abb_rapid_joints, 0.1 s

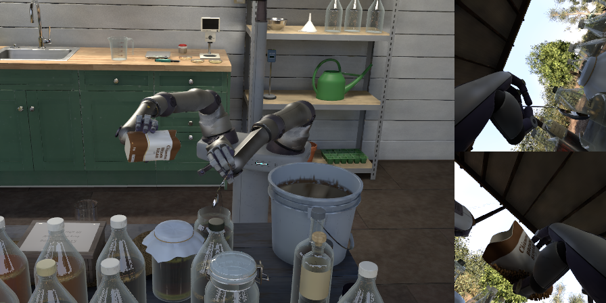R joints 3 71 35 131 52 -158, 851 -83 318, 92 38 -11, 4 17 98, 78, tips 18 1 137, 27 97 139, 5 93 138, -16 96 134. L joints -8 80 31 -143 48 93, 892 187 266, 67 65 -36, -61 19 -77, 0, tips 18 -41 112, 24 -58 113, 5 -36 101, -11 -28 77. Camera 2185 616 856, -89 -30 -35, -33 94 3
T_ROB_R: MoveAbsJ [2.6,70.8,34.7,131.4,52.1,-158.0], vmax, fine, tool0;
T_ROB_R: g_MoveTo 77.8;
T_ROB_R: Set_thumb [18.5,0.9,136.8];
T_ROB_R: Set_index [26.7,97.3,138.9];
T_ROB_R: Set_middle [5.5,93.1,138.0];
T_ROB_R: Set_ring [-15.8,96.0,134.1];
T_ROB_L: MoveAbsJ [-7.8,80.2,31.4,-143.5,47.8,93.3], vmax, fine, tool0;
T_ROB_L: g_MoveTo 0.0;
T_ROB_L: Set_thumb [17.9,-41.3,112.1];
T_ROB_L: Set_index [23.7,-57.9,113.1];
T_ROB_L: Set_middle [5.5,-36.3,100.8];
T_ROB_L: Set_ring [-10.8,-27.6,77.4];

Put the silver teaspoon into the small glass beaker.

T_ROB_R: MoveAbsJ [2.6,70.2,36.3,132.0,52.7,-159.0], vmax, fine, tool0;
T_ROB_R: g_MoveTo 62.3;
T_ROB_R: Set_thumb [17.9,18.1,137.0];
T_ROB_R: Set_index [26.6,93.7,139.2];
T_ROB_R: Set_middle [5.5,84.7,136.9];
T_ROB_R: Set_ring [-15.8,94.7,134.1];
T_ROB_L: MoveAbsJ [-9.9,77.0,37.5,-138.7,52.8,96.6], vmax, fine, tool0;
T_ROB_L: Set_thumb [18.1,-41.5,111.4];
T_ROB_L: Set_index [23.8,-57.2,112.6];
T_ROB_L: Set_middle [5.5,-36.9,102.8];
T_ROB_L: Set_ring [-10.8,-27.8,78.1];
